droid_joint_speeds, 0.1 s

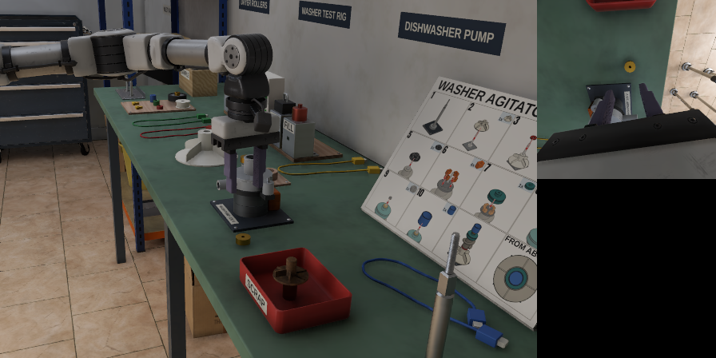R joints -16 96 86 70 86 95 11, 831 -209 110, 0 0 -100, -91 -40 0, 44. Torso joints 600. Camera 719 -1073 448, 16 92 -35, 99 -16 4

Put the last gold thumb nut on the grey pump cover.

[0.10, -0.14, 0.16, 0.02, 0.11, -0.20, -1.80, 0.60, 0.000]
